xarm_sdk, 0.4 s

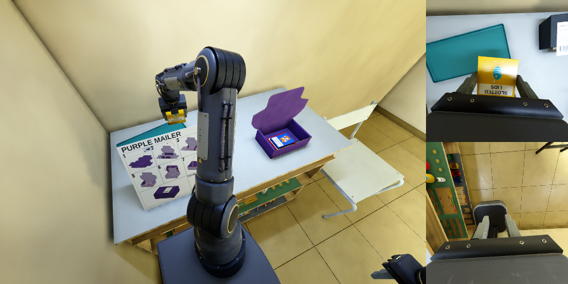R 413 -123 162, 0 0 -100, 0 -100 0, 36. L 87 702 198, 3 24 -97, 99 -15 -1, 83. Base. Head 66 50. Camera 3 72 741, 26 58 -77, 91 -41 0
right.set_servo_cartesian([413.0, -123.0, 162.5, -179.8, 0.0, 0.1])
right.set_gripper_position(277)
left.set_servo_cartesian([87.0, 701.8, 198.2, -179.5, -14.0, 81.5])
left.set_gripper_position(639)
base.move(0.0, 0.0, 0.0)
head.move(66.0, 50.4)

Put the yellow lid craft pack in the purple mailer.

right.set_servo_cartesian([412.9, -123.2, 162.4, -179.7, 0.0, 0.1])
left.set_servo_cartesian([176.7, 673.3, 244.1, -179.6, -13.8, 70.5])
left.set_gripper_position(605)
base.move(0.2, -0.2, 0.0)
head.move(65.9, 50.4)
